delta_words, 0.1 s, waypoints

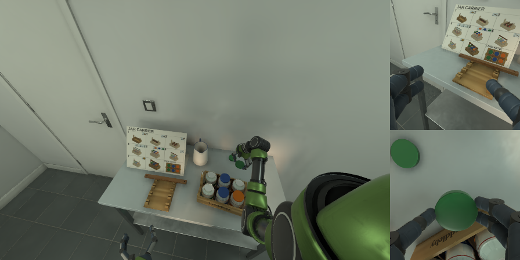R 286 755 546, 3 100 -1, 68 -3 -73, 51, tips 0 -34 145, 12 34 147, -12 34 147. L -237 727 167, -33 21 92, 94 0 34, 86, tips 0 52 145, 12 -51 147, -12 -51 147. Base. Head -20 41. Camera 878, 0 65 76, 100 0 0

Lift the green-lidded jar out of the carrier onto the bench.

R left 48 up 18 near 12 ccw 10 tipleft 1 close 15t500510498i500490499m500491499 L right 0 tipaway 0 open 1t500500500i500500500m500500500 B500500500
